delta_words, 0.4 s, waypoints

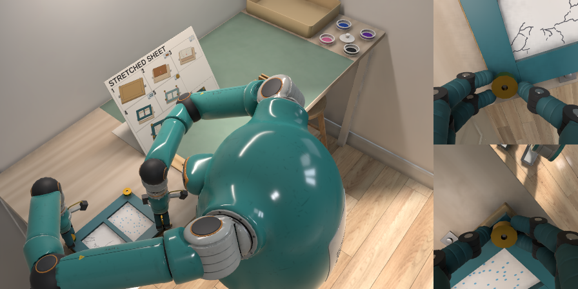R -185 1144 723, 0 100 1, 17 1 -98, 22, tips 0 -24 145, 12 13 146, -12 17 146. L -456 1142 660, -1 100 -1, 47 0 -88, 23, tips 0 20 145, 12 -21 147, -12 -18 146. Base. Camera 1990, -1 74 67, 100 2 0

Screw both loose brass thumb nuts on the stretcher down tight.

R left 1 tipaway 0 open 6t500497500i500503500m500504501 L away 1 tipaway 0 open 6t500503500i500499500m500496501 B500500500
